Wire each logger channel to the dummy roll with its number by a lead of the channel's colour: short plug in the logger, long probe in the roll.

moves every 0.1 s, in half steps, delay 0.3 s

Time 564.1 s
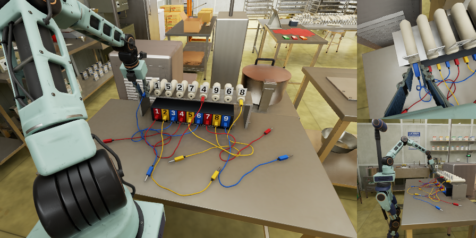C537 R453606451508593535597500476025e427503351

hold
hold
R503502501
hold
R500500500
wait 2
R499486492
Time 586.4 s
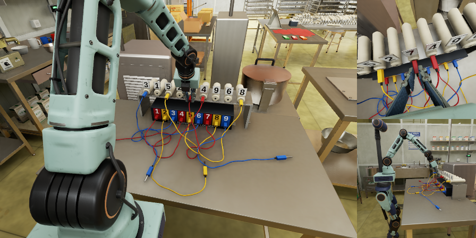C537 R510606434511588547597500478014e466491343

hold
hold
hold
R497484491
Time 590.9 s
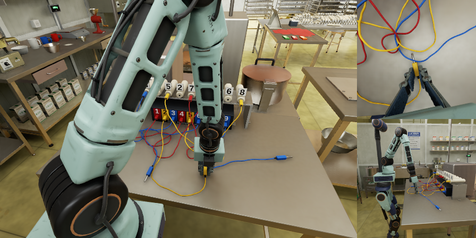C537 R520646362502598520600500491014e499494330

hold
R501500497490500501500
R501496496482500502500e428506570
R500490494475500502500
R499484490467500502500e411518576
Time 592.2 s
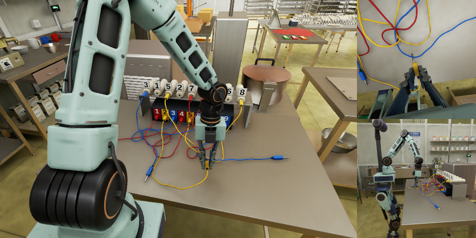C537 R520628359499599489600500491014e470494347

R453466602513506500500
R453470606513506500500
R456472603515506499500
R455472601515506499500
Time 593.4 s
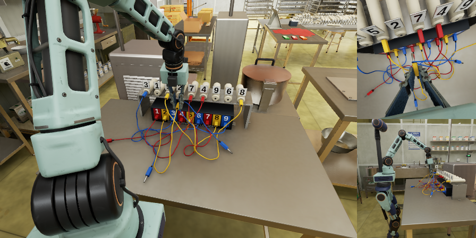C537 R494603419504598517597500477014e451490343

hold
R503502503
hold
hold
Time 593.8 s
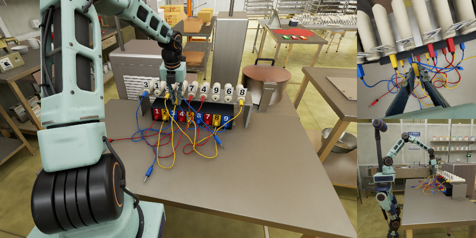C537 R494606431504598519597501476014e451496351

hold
R498500507
R498502513501498497500
R501502515
R500500513
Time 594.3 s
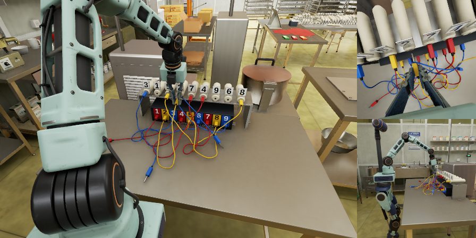C537 R494606431504598520597501476014e451496351

R502500512
R503500516
R505500522
R504502526
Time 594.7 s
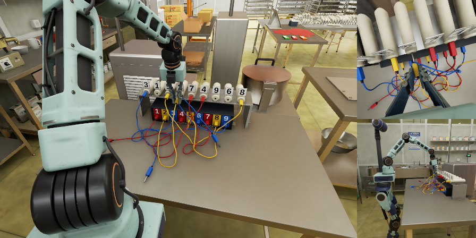C537 R494606434505598520597500477014e451498353

R505500528503500501500
R506500532504500501500
R507500534506500498500
R508500537508500497500
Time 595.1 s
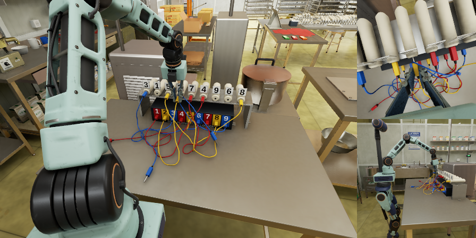C537 R495606437505598519597500477014e452501356

R508500537
R508500537
R507500540509500497500
hold
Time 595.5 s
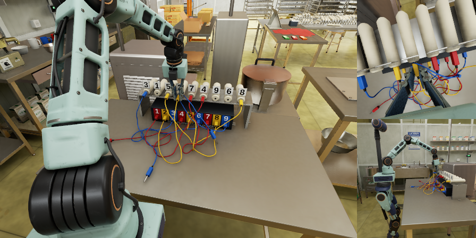C537 R496606440504598519597500477014e453503358

R503500522
R501500510508500497500
R499498504506500500500
R498500501504502501500
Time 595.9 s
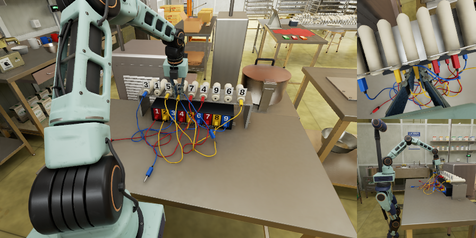C537 R497606442504598518597500477014e453504360

R497500499
R498498501502500499500
hold
hold
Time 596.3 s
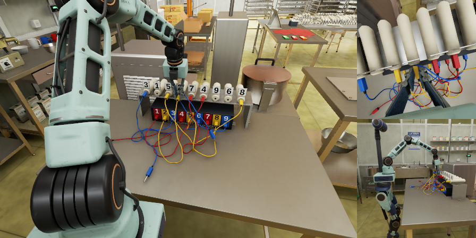C537 R496606442505598520597500477014e453503358

R498500501502500499510
R497500499502500499507
R497500492
R499502484
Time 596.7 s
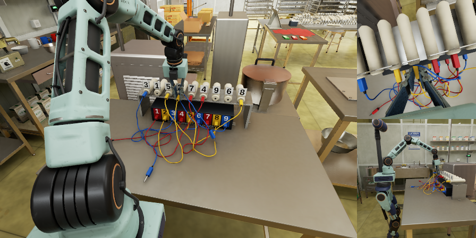C537 R496606442505598520597500477014e453503358

R496502476
R493502471e491486484
R493502471e491486484
R495502472e495486485
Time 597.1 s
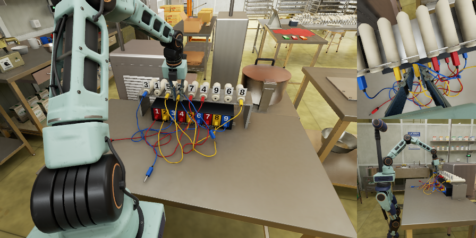C537 R496607439505598521597500477021e452502357

R496502480e497490491
R497502491
R499500496
hold
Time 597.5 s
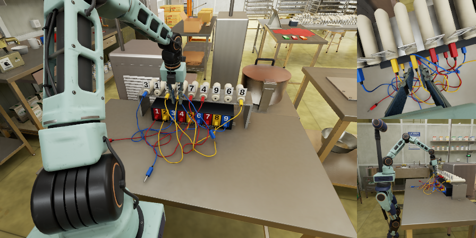C537 R494607433505598521597500477021e450498352

hold
R500500500500500500479
hold
hold
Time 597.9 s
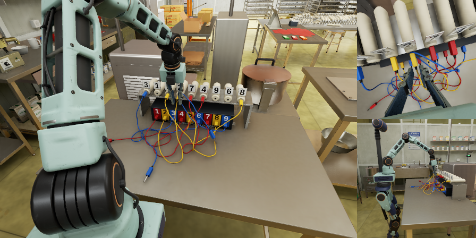C537 R494607433505598521597500477021e450497352

hold
hold
R501500502
R499500504
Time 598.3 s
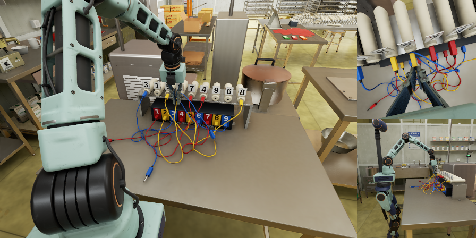C537 R494607433505598521597500477006e450497352

R501500510
R504500518
R506500525504500501500
R507498534
R507496542508500497500
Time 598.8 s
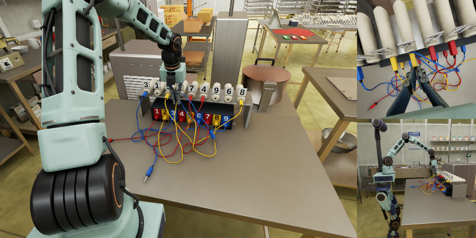C537 R494607433505598520597500477005e450498353

R509496547509500497500
R510496549
hold
R506496536511500496500
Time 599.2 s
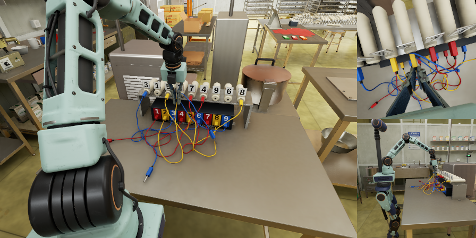C537 R494607433504598519597500477006e451499355

R502498520509500497500
R502498512508500497500
R499498504
R501498508
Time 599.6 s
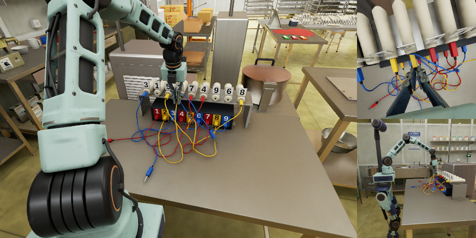C537 R495607434504598518597500477006e451500355

R501498508502500499500
hold
hold
R501500502500500500500
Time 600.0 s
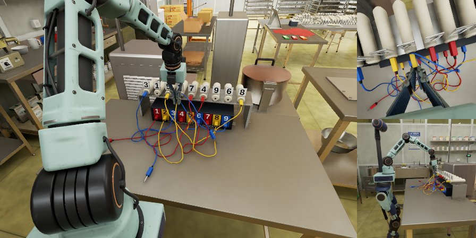C537 R494607433505598520597500477006e451498353

hold
hold
hold
R500500500500500500500
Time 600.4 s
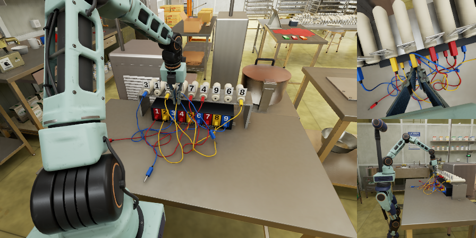C537 R494607433505598519597500477006e451498353

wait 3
R500500500500500500519
R501500502502500499500
R500500506504500499500
R499498509
hold
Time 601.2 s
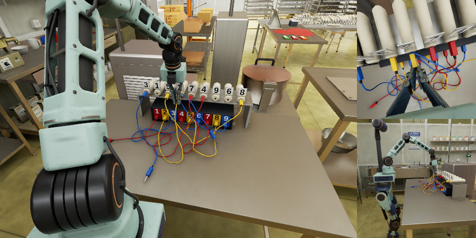C537 R494607433504598519597500477008e451498353

hold
R501498508504500501500
hold
hold
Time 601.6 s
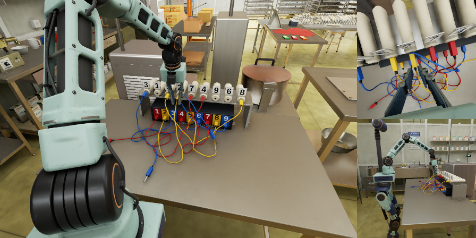C537 R494607433505598519597500477024e451498353

R497484499502500499500
R495470485
R489464453
R487470422500504500500
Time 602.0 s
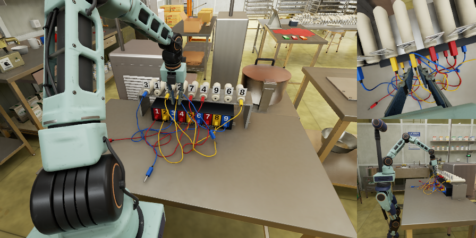C537 R494607433504598520597500477024e451498353

R505486414492524503500
R527504424481546506500
R550516446474562511500
R560520464475570514500
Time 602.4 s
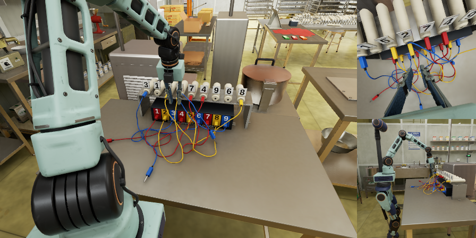C537 R492600421505598520597500474025e450490343

R567520472477572518500e529552568
R567518472480572521500e545554565
R563516473483572525500e562550553
R563516473486574528500e575546543
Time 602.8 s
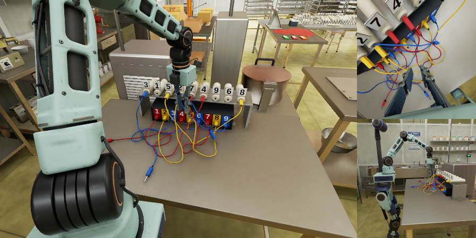C537 R505604409499600500569501428025e452496351

R563516475490574528500e583540529
R565514474495572529500e585534516
R563514475501572529500e586530505
R565518474503574528500
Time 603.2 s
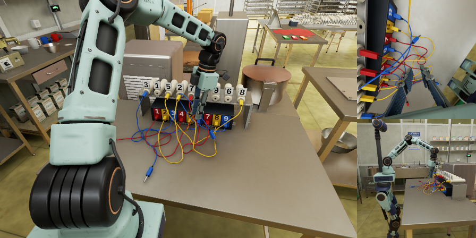C537 R516607404479598495528501404025e463504359

R564522477507572529500
R564524477511572528500
R562528477514572525500
R556534484516568522500
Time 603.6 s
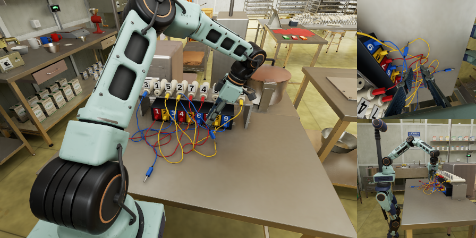C537 R532611398458589516467501406025e487512360

R528548503513550515500e537522496
R501560521509528508500
R482552527503512501500
R483536520500504500500
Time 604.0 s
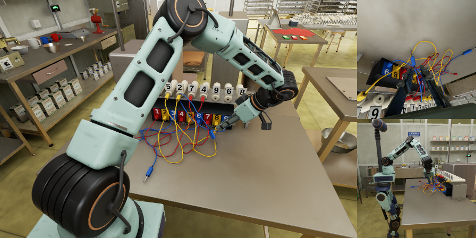C537 R543619395458579545427501431025e499516356

R490518509
R497506503
hold
hold
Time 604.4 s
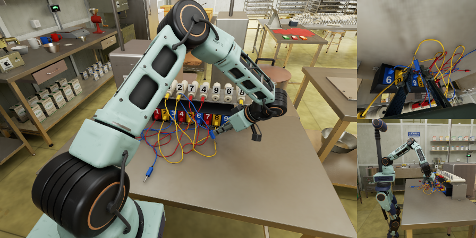C537 R540627400459577549424500435025e500520358

R494512506
R487526511
R484532514
R484530514
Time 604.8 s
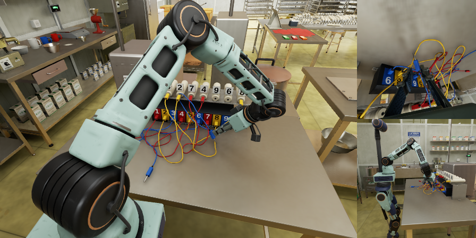C537 R540627400459577549424501435025e499519358

R485526513
R491520511500500500475
R494510506
R497504503499500498500
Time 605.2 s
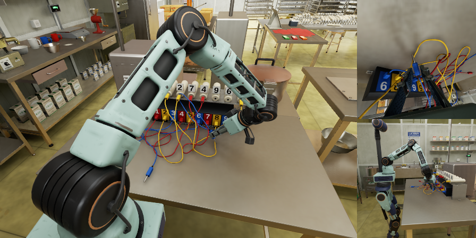C537 R537634403459577548424500435025e499522360

hold
hold
hold
hold
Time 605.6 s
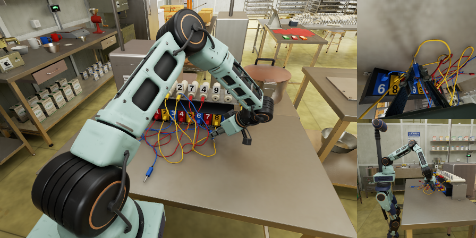C537 R536636404460578548424501435016e499523361

hold
R502482499495500497500
R502460499489496493500
R502440506482484483500e448470509
R504430511475468475500
R506428519472450467500
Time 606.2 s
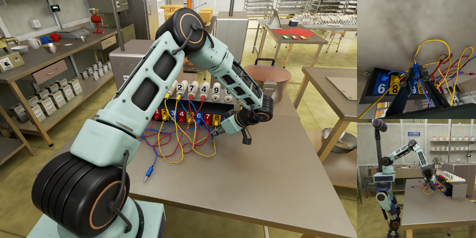C537 R536633404461579546424500435016e496520361

R509436520473438463500
R505444522479430461500
R501452521486426463500
R498458520493424466500e445488505
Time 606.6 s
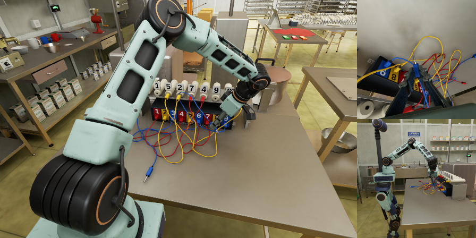C537 R536621406467591525440500420016e486517363

R496464518499424471500e447482499
R494466519502422474500
R494466519506422473500
R495470516509422476500
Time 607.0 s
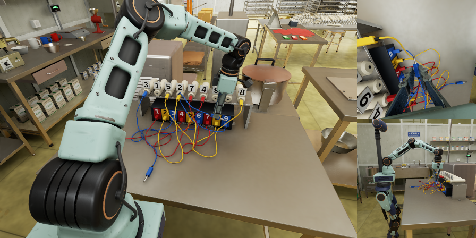C537 R537609411490600501498500400016e471514366

R496478514511422482500
R499490509511420488500
R500500506508420493500e517466467
R501508510509424495500
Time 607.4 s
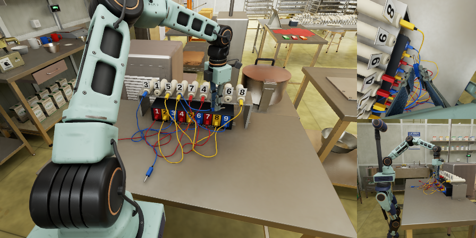C537 R536602415508599506554500416016e464504359

R502514518508430497500
R506516523504450499500
R506516525502474499500
R504512518502488499500
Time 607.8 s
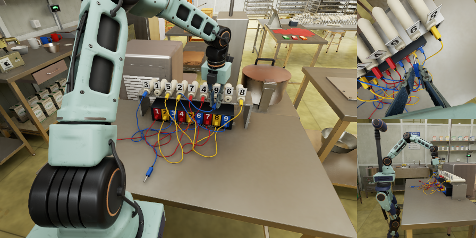C537 R536603417508598518591500459016e470499353

R500504506
hold
R500500500
hold
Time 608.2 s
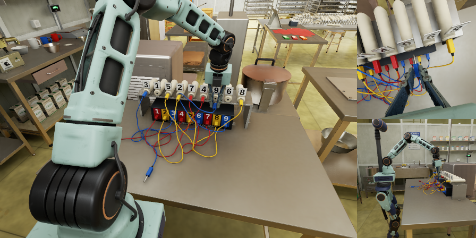C537 R537605421505598520597500477016e473501355

R501496502
R501492504497500499500
R501490508
R500494513
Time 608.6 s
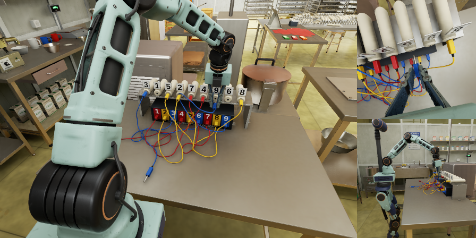C537 R537605421505598521597500477016e473501355

R502496512
R502498512
R502500514
R503500516
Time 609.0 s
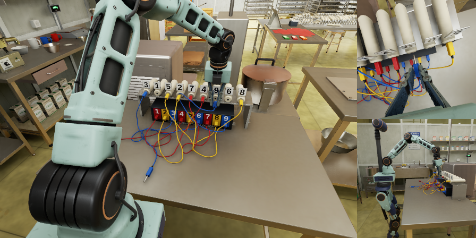C537 R537604423505598519597499477016e473502355

R503500516
R504500518
hold
hold
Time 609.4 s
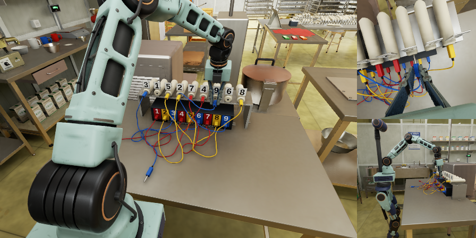C537 R537603424505598519597500477016e474503357

R502502506
R499502496
R497500484
R494500477
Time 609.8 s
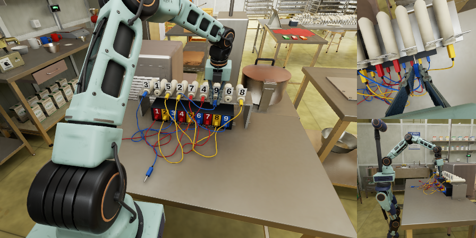C537 R537603424504598518597500477016e474504357

R497500484
R498500494
hold
hold
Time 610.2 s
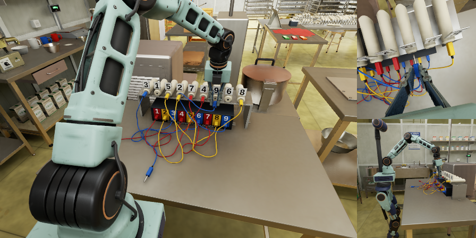C537 R537604422505598520597499477016e473501355

R501502502496498501500
R499502504
R499504511494498502500
R500502513
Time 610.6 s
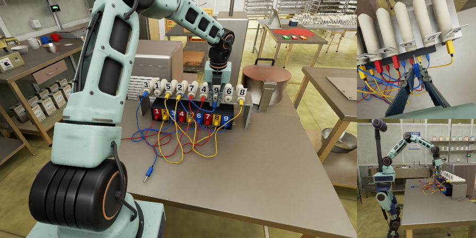C537 R536604421505598520597500477016e473500354

R502502514498498501500e501518515
R502500514
R503500516
R503500516
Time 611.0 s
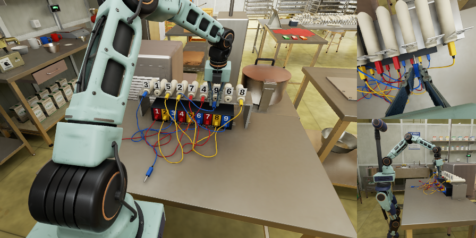C537 R536604423504599516598500479016e473504358

R502500512
R501500508
hold
hold
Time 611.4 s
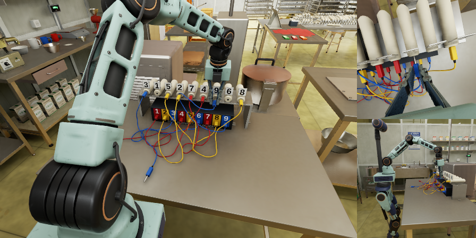C537 R537604426503599516598500479015e474506359

hold
hold
R501500508
R504500518
R504500526503500501500
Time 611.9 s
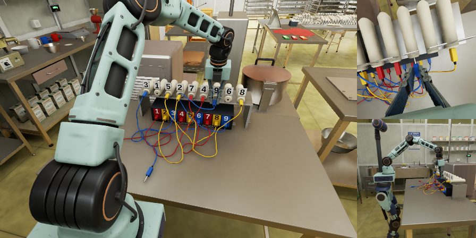C537 R537604427504599516598500479015e474507359

R504500530
R504500532504500499500
R503500535
R502500531506500498500
